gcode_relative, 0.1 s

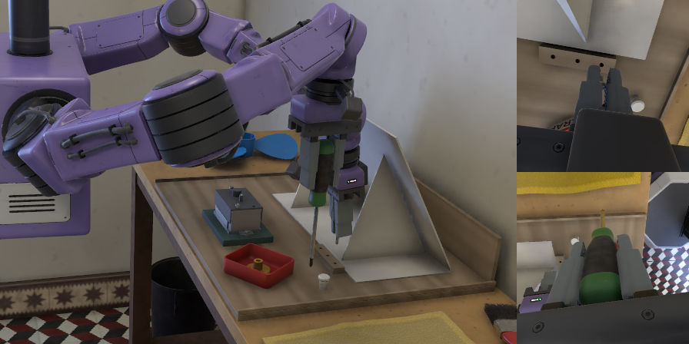R 453 -247 1074, 0 1 -100, -98 -20 0, 30. L 570 -80 913, 14 1 -99, 6 -100 0, 8. Base. Camera 29 -1315 1486, 28 90 -34, 96 -27 7

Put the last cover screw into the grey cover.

T1 G91 G1 X0.0 Y0.0 Z0.0 A0.0 B0.0 C0.0 S0.0
T2 G91 G1 X-4.9 Y6.4 Z7.6 A0.0 B0.4 C-3.9 S5.5
